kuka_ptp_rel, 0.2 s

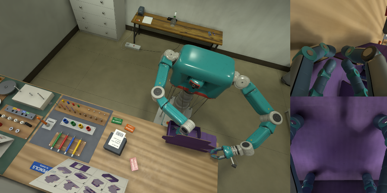R joints 81 14 -65 65 75 -91 11, 506 0 14, 0 0 -100, 60 80 0, 117, tips 0 -65 123, 65 0 123, 0 65 123, -65 0 123. L joints 47 67 -52 92 -60 39 -11, 548 250 38, 37 -73 -57, 81 -5 59, 15, tips 0 14 123, 15 0 123, 0 -14 123, -15 0 124. Torso joints 362. Base. Camera 920 -202 1077, -51 -12 -85, -36 93 8

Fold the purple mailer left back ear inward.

R: GRIP(101.7)
L: PTP_REL {A1 3.78, A2 -3.61, A3 -2.50, A4 -3.10, A5 -3.01, A6 -1.55, A7 4.18}
L: GRIP(15.4)
